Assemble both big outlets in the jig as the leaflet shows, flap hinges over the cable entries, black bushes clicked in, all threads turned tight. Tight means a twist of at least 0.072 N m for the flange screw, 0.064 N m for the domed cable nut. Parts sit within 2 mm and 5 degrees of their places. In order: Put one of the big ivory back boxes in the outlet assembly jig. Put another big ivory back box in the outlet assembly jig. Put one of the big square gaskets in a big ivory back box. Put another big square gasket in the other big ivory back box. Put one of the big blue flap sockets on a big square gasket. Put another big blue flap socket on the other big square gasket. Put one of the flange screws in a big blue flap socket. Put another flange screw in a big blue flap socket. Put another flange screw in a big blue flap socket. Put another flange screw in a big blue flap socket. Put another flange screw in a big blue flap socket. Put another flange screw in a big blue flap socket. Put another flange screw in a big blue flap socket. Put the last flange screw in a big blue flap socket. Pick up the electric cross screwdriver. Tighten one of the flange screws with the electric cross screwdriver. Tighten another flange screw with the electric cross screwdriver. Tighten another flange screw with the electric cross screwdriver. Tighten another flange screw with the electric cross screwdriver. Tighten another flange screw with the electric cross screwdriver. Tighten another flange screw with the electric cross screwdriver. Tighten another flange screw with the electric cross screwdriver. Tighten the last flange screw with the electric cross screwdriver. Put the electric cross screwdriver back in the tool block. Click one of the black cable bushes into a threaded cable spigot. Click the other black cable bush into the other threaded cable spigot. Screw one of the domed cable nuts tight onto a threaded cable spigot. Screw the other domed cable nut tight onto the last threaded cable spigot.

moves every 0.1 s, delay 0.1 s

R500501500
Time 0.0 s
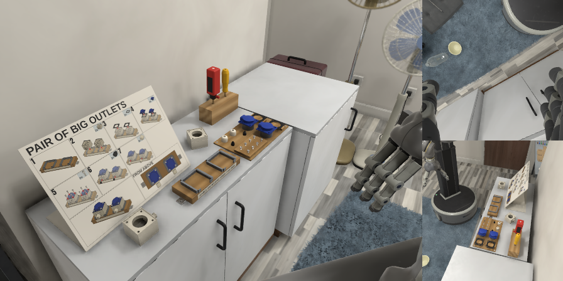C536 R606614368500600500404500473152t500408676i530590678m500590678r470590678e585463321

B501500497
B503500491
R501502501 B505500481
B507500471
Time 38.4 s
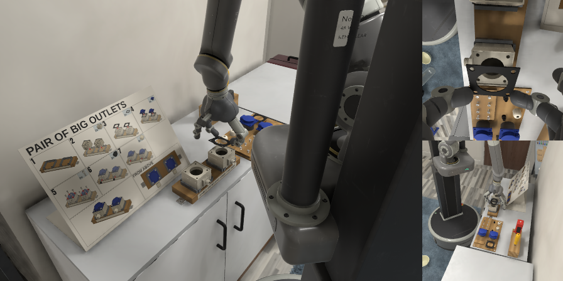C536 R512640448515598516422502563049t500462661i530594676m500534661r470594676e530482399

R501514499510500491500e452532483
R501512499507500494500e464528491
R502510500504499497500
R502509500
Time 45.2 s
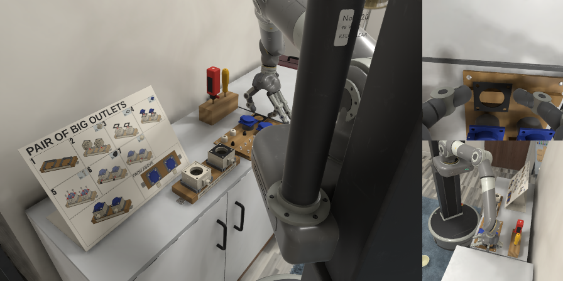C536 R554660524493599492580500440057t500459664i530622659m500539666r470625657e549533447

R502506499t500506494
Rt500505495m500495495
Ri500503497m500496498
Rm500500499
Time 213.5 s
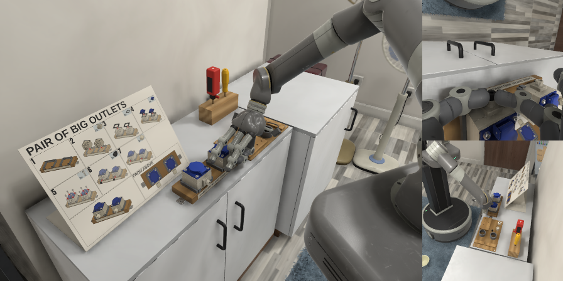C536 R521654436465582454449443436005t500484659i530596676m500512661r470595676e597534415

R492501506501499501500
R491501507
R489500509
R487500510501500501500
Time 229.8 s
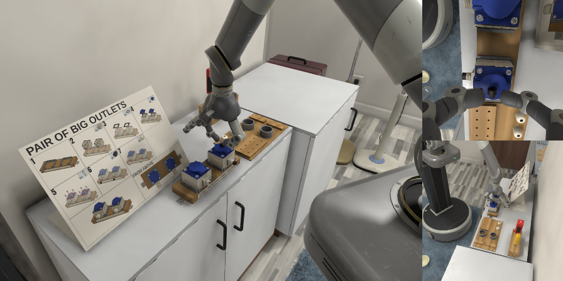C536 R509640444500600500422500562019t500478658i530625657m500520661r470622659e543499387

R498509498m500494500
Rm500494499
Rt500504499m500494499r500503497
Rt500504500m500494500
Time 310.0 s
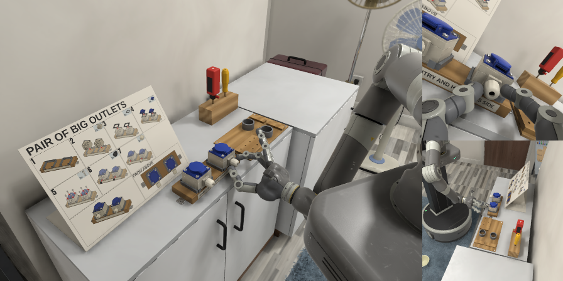C536 R523655434424499565553441561024t500474676i530622659m500522678r470621660e610568415

R500501500504500496500t500501500m500495500
R500502500482502516500t500502499m500497499
R500502500466504531500t500506498i500497503m500491497r500495504e531514491
R500502500459505537500t500509497i500493506m500486494r500493506
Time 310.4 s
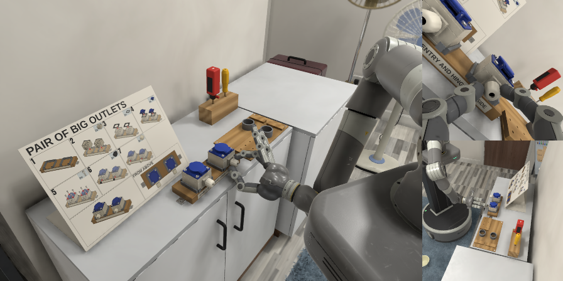C536 R522655434423499564547432556022t500475676i530625657m500520679r470625657e608567415

R499502500460505536500t500507498m500489496r500495504
R500501500475503522500t500502500i500501500m500497499r500502499
R500501499494500504500t500498500i500505495m500501500r500505496
R500502500518498484500t500497500m500503500e484488508
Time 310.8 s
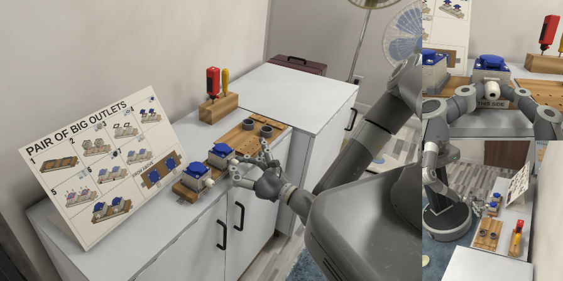C536 R523655434428500570570496572020t500476676i530620661m500520678r470620661e621574410

R500502501536496469500t500496500m500503500r500502498
R500501501542495463500
R500500501540495464500t500504500m500495500e463473513
R500500500524497478500
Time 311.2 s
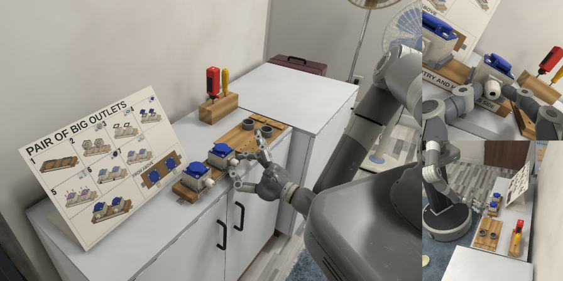C536 R523655434424499565553442561027t500473676i530619662m500523678r470624658e611569414

R499501500504500496500t500505500m500494500
R500501500482503516500t500501500m500497499
R500502500465504532500t500504498i500504497m500491496r500497503
R500502500459505538500t500508497i500499500m500486494r500493506e536516488
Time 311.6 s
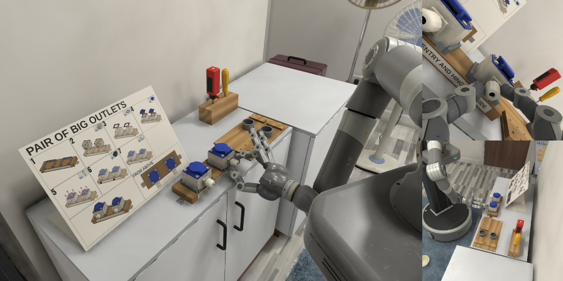C536 R522655434423499564547431556021t500476676i530619662m500520679r470624657e608567415

R500501500460505535500t500509497i500495504m500484494r500493506
R499501499475503521500t500509497i500492506r500492506
R500501499492501507500i500492506r500492506
Ri500492505r500492506
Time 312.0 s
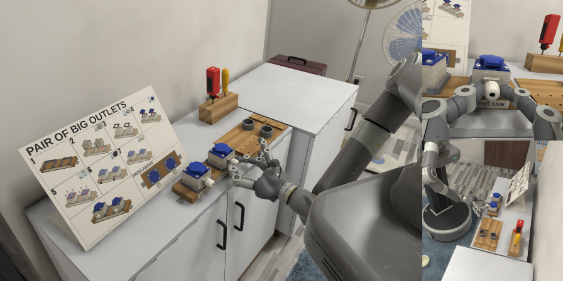C536 R522655434428500570570496572019t500477675i530616664m500519678r470617663e620574410

Ri500492505r500492505
Rt500507498i500495503m500488496r500495503
Rt500502500i500502499m500496499r500501499
R501501500503499497500t500499500i500505497m500501500r500506496
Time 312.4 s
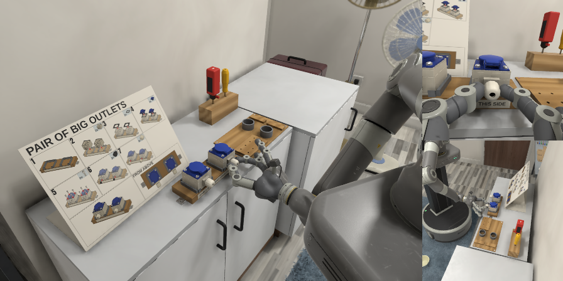C536 R522655434428500570570497572019t500477675i530607670m500519678r470607670e621574410

R501502500519498484500t500498500m500502500
R501502500536496470500t500497500m500503500r500503498e472484512
R500501500542495463500
R500500501539496464500t500504500i500514489m500498499r500512490
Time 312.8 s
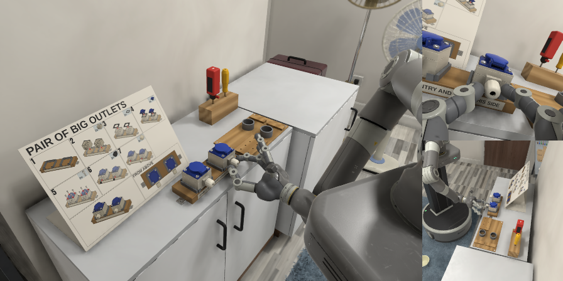C536 R523655434425498567562461568024t500474676i530611668m500522679r470613666e614571413

R500500501524498478500
R500501500504500495500t500505500m500498499
R500502500482502516500t500501499i500503497m500496498r500503497e513503497
R500502500466504532500t500504498i500498502m500490497r500497503
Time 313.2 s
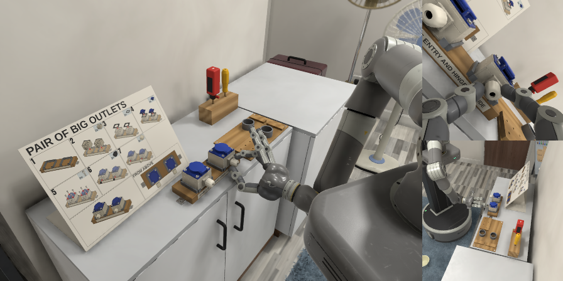C536 R523655434422500563539422548022t500476676i530624658m500522678r470623658e605565416

R500501500459505537500t500508497i500493506m500484495r500494505
R500501500460505535500t500506498i500495505m500488496r500495504
R499501500475503522500t500502500i500500499m500497499r500501499e519506492
R500501499495500505500t500499500i500504496m500503500r500505496
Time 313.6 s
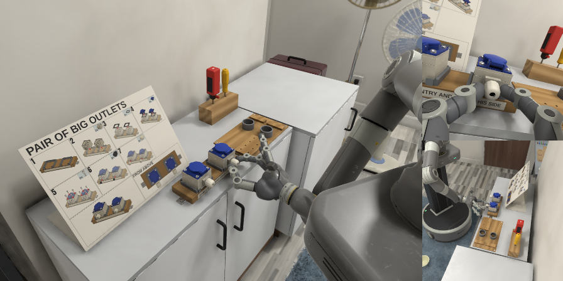C536 R523655434428499569569487572020t500477675i530620662m500520678r470619661e620573411

R500501500518497485500t500497500m500504500
R501501501535496469500i500505496
R500501501542495462500e462474515
R500501501540496464500t500504500i500506495m500496500r500501499
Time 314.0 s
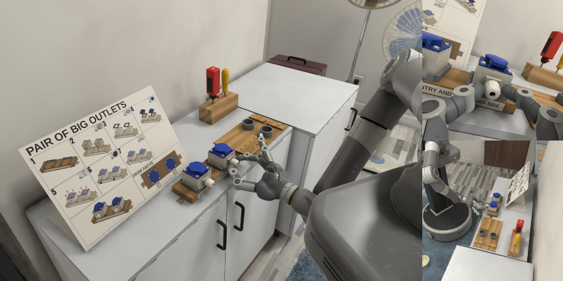C536 R523655434425498567562461568026t500474676i530619662m500523678r470624658e615571413

R499500501524498478500m500495500
R500501500505500496500m500495500
R500502500483502516500t500500501m500499500
R500502500465504531500t500503499i500500499m500494498r500499502e530513491
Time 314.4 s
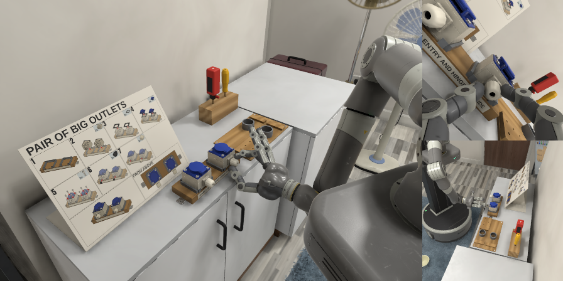C536 R522655434422500563540422548022t500476676i530623658m500521679r470624657e605565416

R500501500458505537500t500507497i500497503m500488495r500494505
R499501500460505535500t500507497i500496503m500489496r500494505
R500501499475503522500t500502500i500501499m500497500r500499500
R501501499495500505500t500498501i500504497m500502501r500507493
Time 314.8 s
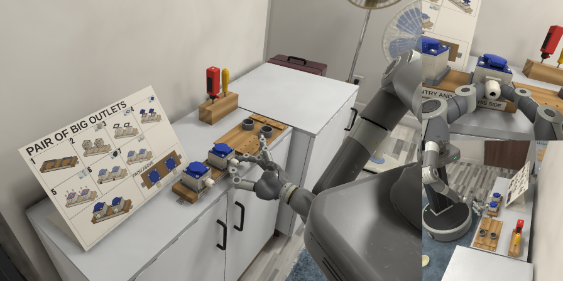C536 R522655434428500569569487572019t500477675i530620662m500520678r470617663e619573411

R500501500518497485500t500496501i500503497m500503500e484488508
R500501501536496469500t500496500i500502498m500504499
R500501501542495462500i500501499m500503500
R500500501540496464500t500506500i500505496m500494500e463473513
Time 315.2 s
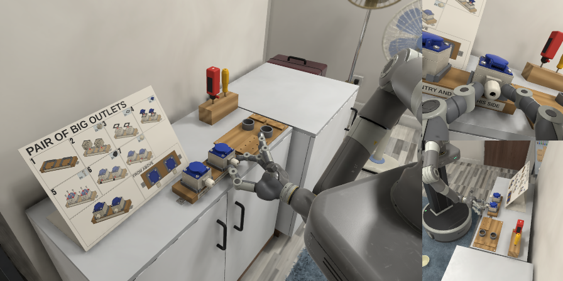C536 R522655434425498567562461568026t500474676i530620661m500523678r470619662e614571413

R500500501524498478500t500506500m500495500r500506495
R499501500504500496500t500506500m500494500
R501502500482502516500t500502499m500496499
R500502500466504532500t500506497i500499501m500490496r500500499
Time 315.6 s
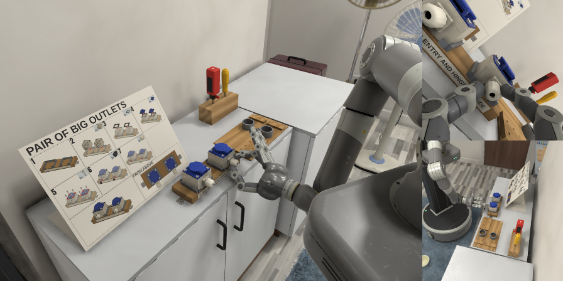C536 R522655434422500563539422548022t500476677i530624658m500521679r470622659e604565416

R500501500459505537500t500509496i500494505m500485494r500495505e537517487
R500502500459505535500t500508497m500487495
R500502500475503522500t500502500i500499500m500496499r500501500
R500501500495501505500t500498501i500505496m500502501r500503497
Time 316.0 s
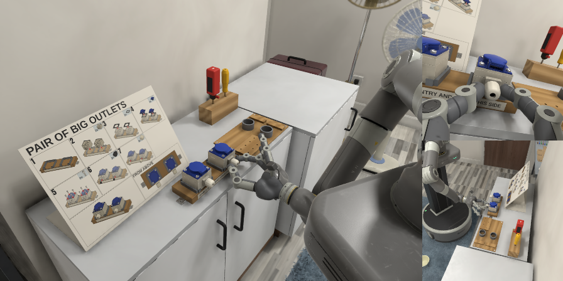C536 R522655434428500569568487572019t500477676i530620661m500520678r470620661e619573411

R500501500517498485500t500497501m500503501r500504497e485487508
R501501500535495469500t500496500m500504500
R500501501543494462500t500496500m500504500
R500501501540496464500t500507499m500492499r500501499e465476512
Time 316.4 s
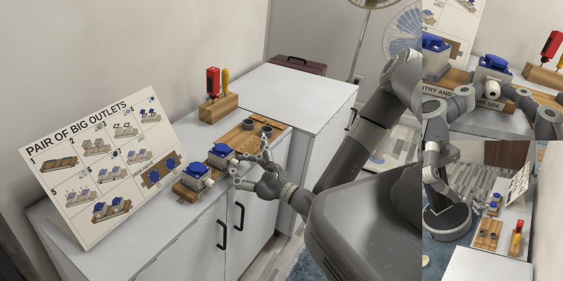C536 R523655434425499567562461568025t500474677i530625657m500523679r470624658e614570413

R500501501524498478500t500507499m500492499
R499501500504500496500m500492499
R500501500482502516500t500502499m500495498
R500502500466504532500t500506498i500498502m500489496r500496503e532514491
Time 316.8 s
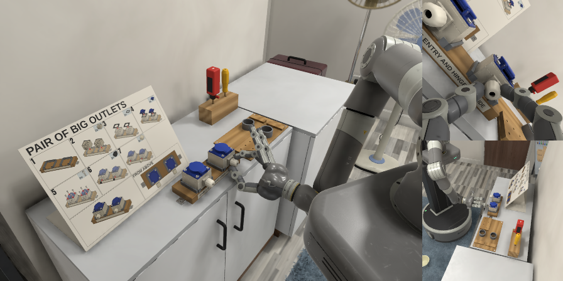C536 R522655434422500563539422548020t500476676i530625657m500520679r470625657e605565416

R499501500459505538500t500509497i500493506m500484494r500493506
R499501500460505535500t500511496i500492507m500483493r500493506
R500501500475503521500i500492507m500483493r500492506
Ri500492506r500492506
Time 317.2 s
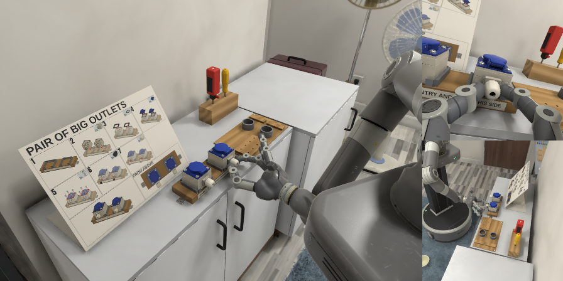C536 R522655434428499569569488572019t500477676i530619662m500519679r470619662e619574411

Ri500492506r500492506
R500501500i500493505r500492505
R500501500500500500500t500507498i500496503m500487495r500495503
Rt500502499i500501499m500495498r500501499
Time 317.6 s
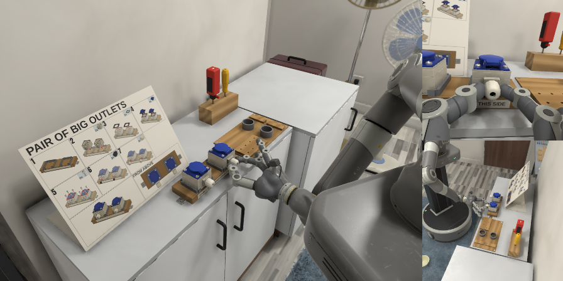C536 R522655434428500570570497572019t500477676i530610669m500519679r470609669e621574410

R500501499503500498500t500499500i500504497m500501500r500506496
R501501500519498485500t500498500m500502500e484489508
R501501500535496470500t500497500i500505496m500503500r500503498
R500501501542495462500t500497500m500503500
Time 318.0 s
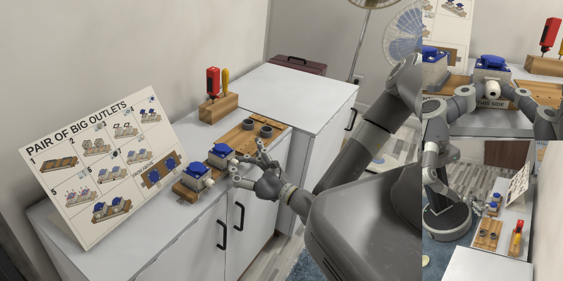C536 R523655434427498568567481571022t500476676i530609670m500521679r470612667e618573411

R500501501539496464500t500501500i500515487m500493499r500512490
R500500501524498478500t500501500
R500501500505500495500t500501500r500510492e493493502
R500502500482502516500t500503499i500509493m500496498r500503498
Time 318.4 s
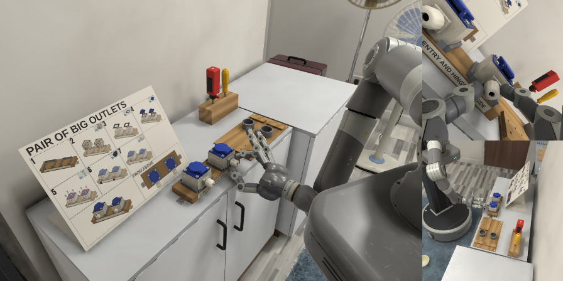C536 R522655434422500563539421548022t500474676i530616665m500519679r470621660e605565416

R499502500465504532500t500507498i500504497m500491496r500497503
R500502500458505538500t500510497i500497502m500485494r500493506e536518487
R500501499460505535500t500507498m500489496r500495504
R500501499476503521500t500502500i500499501m500497499r500501499
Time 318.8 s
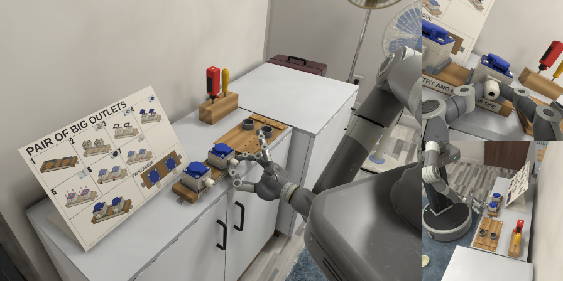C536 R522655434426498568565469570020t500475676i530621660m500519678r470621660e616572412

R500501499495500505500t500498500i500504497m500501500r500505496
R500501500518497485500t500496500m500502500r500505496
R501501501536496469500t500496500m500503500e472481513
R500501501542495462500t500497500
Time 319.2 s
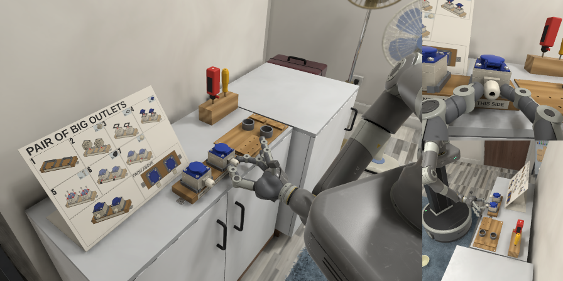C536 R522655434427499568567481572024t500474676i530621660m500521679r470624658e619573411

R499500501540496463500t500504500i500503497m500494499
R500500500524498478500e477483507
R500501500504500496500
R500502500482502516500t500501500m500497499
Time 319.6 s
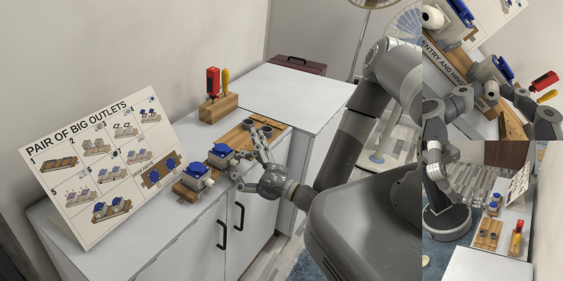C536 R522655434422500563539421548022t500474676i530622660m500519678r470624658e605565416

R500502500466504532500t500504499i500501499m500492497r500499501
R500502500459505538500t500508497i500497502m500486494r500494505e536516488
R500501500460504535500t500507497i500497503m500488495
R500501499475503521500t500502499i500501499m500497499r500499500
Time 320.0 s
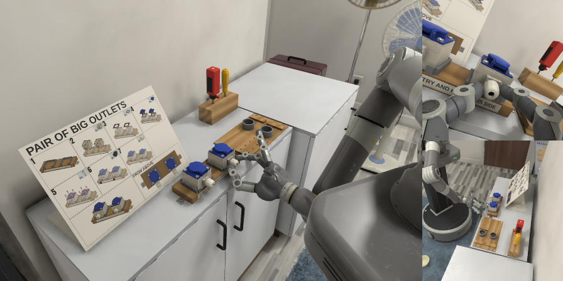C536 R522655434426498568565469569020t500475676i530619662m500518678r470623659e616572412

R500501499495501505500t500498501i500505496m500502501r500504496
R500501500518497485500t500497501m500503501r500505496
R501501500536495469500t500496501m500504500r500502499e472480513
R500501501542495462500r500501499
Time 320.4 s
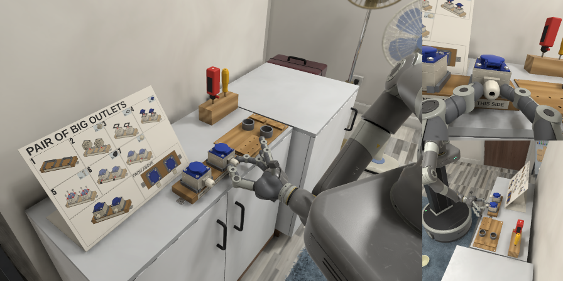C536 R522655434427499568567481572023t500474676i530621661m500520679r470623658e618573411

R499500501540496464500t500505500i500504497m500493499e464473513
R500500501524498478500m500493499r500501499
R500501500504500496500t500506499
R500502500482502516500t500503499
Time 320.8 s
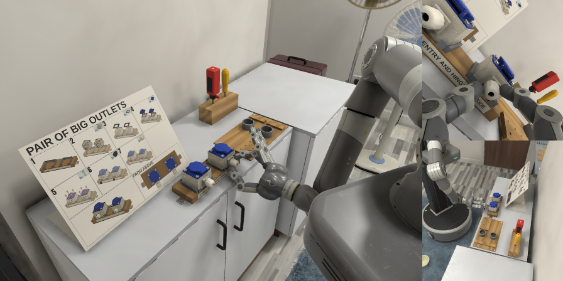C536 R522654434422500563539421548022t500474677i530623659m500519679r470621661e605565416

R500502500465504532500t500506497i500499501m500490496r500501499e533515490
R500502500459505538500t500509497i500495504m500484494r500496504
R499502499460505535500t500507497i500495505m500487495e533513487
R500501499475503521500t500502500i500500501m500496499r500501500
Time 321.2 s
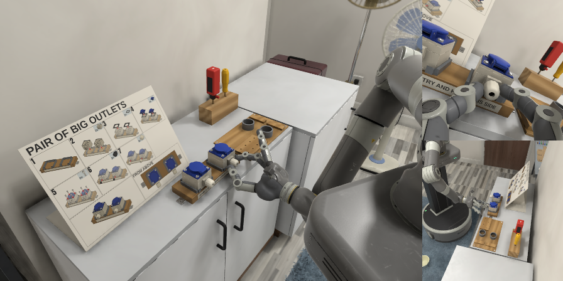C536 R522655434426498568565468570020t500476676i530621660m500519678r470621661e616572412

R500501500495500504500t500498501i500504497m500502501r500504497
R501501500518498485500t500497500m500503500
R501501501536496469500t500496500m500504500e471481513
R500501501542495462500t500496500
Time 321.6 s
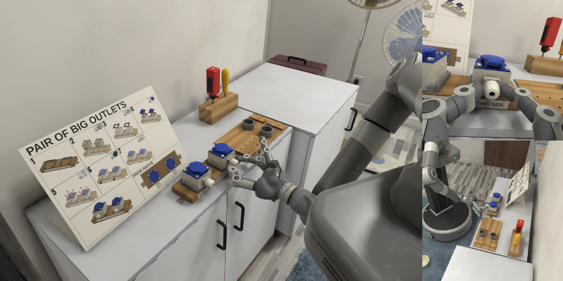C536 R522655434427499569568481571024t500474676i530622660m500521679r470620661e619573411

R499500501540495464500t500505500i500502498m500493499r500504496
R500500500524497478500t500506500m500493499r500504496
R500501500504500496500m500493499
R500502500482503516500t500502499m500496498e515506496
